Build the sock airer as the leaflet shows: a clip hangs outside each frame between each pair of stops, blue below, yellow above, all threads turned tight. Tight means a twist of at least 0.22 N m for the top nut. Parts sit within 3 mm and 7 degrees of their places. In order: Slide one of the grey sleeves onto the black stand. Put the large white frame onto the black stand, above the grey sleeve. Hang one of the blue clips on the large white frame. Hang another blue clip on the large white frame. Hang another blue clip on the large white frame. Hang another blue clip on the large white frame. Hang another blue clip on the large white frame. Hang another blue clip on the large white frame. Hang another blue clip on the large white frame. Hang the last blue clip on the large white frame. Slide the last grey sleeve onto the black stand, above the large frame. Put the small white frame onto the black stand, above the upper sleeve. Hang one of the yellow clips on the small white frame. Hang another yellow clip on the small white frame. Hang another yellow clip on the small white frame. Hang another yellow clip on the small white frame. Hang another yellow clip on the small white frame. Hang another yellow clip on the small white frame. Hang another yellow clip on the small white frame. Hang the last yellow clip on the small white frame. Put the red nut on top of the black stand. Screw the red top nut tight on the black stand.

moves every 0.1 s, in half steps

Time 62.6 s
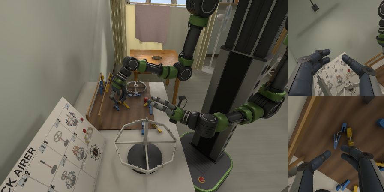C535 R466644437493600500572506569024t500479646i512520647m488520647e562611477 L512598379411456507475563574028t500523645i512478647m488478647e645612397

R494512496499510483500
hold
hold
hold
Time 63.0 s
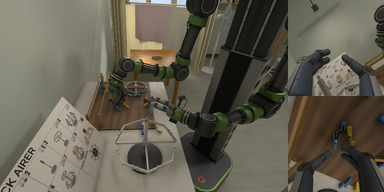C535 R465645437500600500576500565024t500479646i512520647m488520647e558610476 L512598379411456507475563574028t500523645i512478647m488478647e645612397

R501506497504504498500t500498500i500502500m500502500
R502516495505508498500
R503530492508510494500m500502500
R504542494508510494500
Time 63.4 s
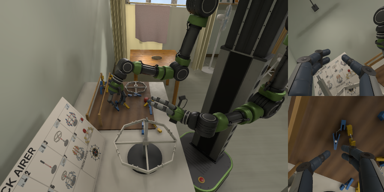C535 R465647436502600502577498563027t500477646i512521647m488521647e557610475 L512598379411456507475563574028t500523645i512478647m488478647e645612397

R505544496505508498500
R504540500
R505530502500502500500
R503518501
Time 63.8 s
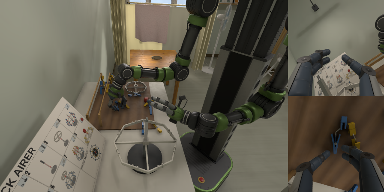C535 R466655436504600505580494560028t500477646i512522647m488522647e558610475 L512598379411456507475563574028t500523645i512478647m488478647e645612397

hold
hold
hold
hold
Rt500505500i500494500m500494500
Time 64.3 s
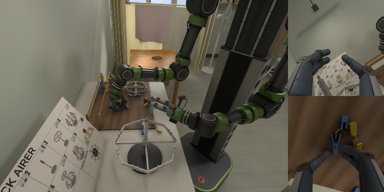C535 R466656436504600504580494560027t500477646i512522647m488522647e558610475 L512598379411456507475563574028t500523645i512478647m488478647e645612397

hold
Rt500505500i500494500m500494500
Rt500505500i500494500m500494500
Rt500505500i500494500m500494500
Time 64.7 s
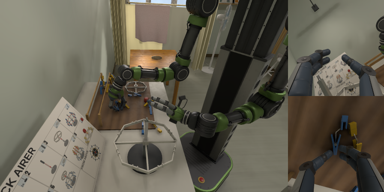C535 R466656436504600504580494560013t500484646i512514647m488514647e558610475 L512598379411456507475563574028t500523645i512478647m488478647e645612397

Rt500505500i500494500m500494500
Rt500505500i500493500m500494500
Rt500505500i500493499m500494500
Rt500501500i500497499m500497500
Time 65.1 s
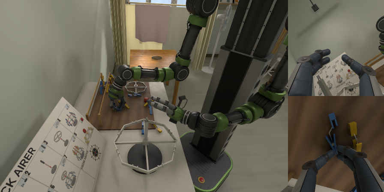C535 R466656436504600504580494560004t500488646i512510648m488507647e558610475 L512598379411456507475563574028t500523645i512478647m488478647e645612397

Rt500504498i500496498m500498499
Rt500507496i500493496m500497497
Rt500509496i500492496m500495497
R503494501m500496498 L501496502505500496500
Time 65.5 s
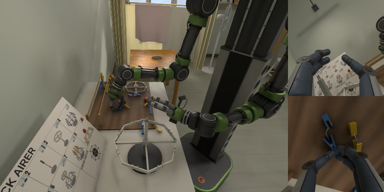C535 R466656436504600504580494560000t500490645i512509647m488504645e558610475 L512598379411456507475563574028t500523645i512478647m488478647e645612397

R503486501i500491496 L495492504513502490500
R503470501 L491486509524504480500
R501454502i500490496m500499500 L484480514538506468500
R501442502 L480480518548506456500
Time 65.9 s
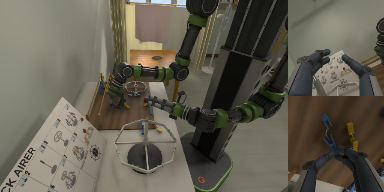C535 R466651436504600504580494560000t500490645i512509647m488504645e557610475 L510596380405468503485552584028t500523645i512478647m488478647e645612397

R501436502 L476480520552506450500
R504438498503496501500 L475482518553504448500
R506442495505486502500 L475482518553502448500
R512454488509472505500 L475484518554502445500
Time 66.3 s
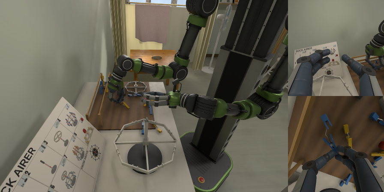C535 R466641436503600506577494563000t500490645i512509647m488504645e555610474 L505594383400498500499525597028t500523645i512478647m488478647e641612395

R518466481512454508500 L473486519552500444500
R522478477516440510500 L472488517551500442500
R526484475515432515500 L472490517548498441500
R528486474514428518500 L472492517547496439500
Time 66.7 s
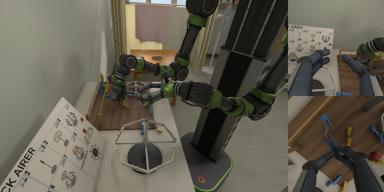C535 R469637432492599514551492586000t500490645i512509647m488504645e556610473 L500593386405532504502495600028t500523645i512478647m488478647e630610392

R529486476513428518500 L472496517547494439500
R529486476511428519500 L472498517545492438500
R527486477508428523500 L472500517545492438500
R527486477505430526500 L472500515542490437500
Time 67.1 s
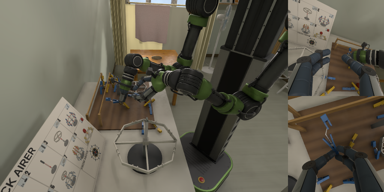C535 R474635428473595513511490599000t500490645i512509647m488504645e561611475 L495594389422562513491469595028t500523645i512478647m488478647e615606388

R528488479503430527500 L472504515541490435500
R528488479502430528500 L470506516539488436500
R528488479499430531500 L470508516539486434500
R528488479497432532500i500489496m500501500 L470510516537484435500
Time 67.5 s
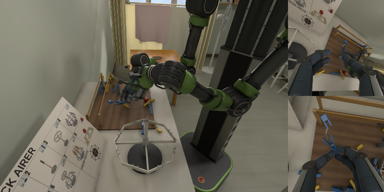C535 R478632423454589498472487595000t500490645i512509647m488504645e569612479 L490596392450583526469455584028t500523645i512478647m488478647e599599384

R529488481495434533500 L470512516534482434500
R527488481492434536500 L472516515532480435500
R527488481490434537500 L470518516532480435500
R524488480489436540500 L471520513530478436500
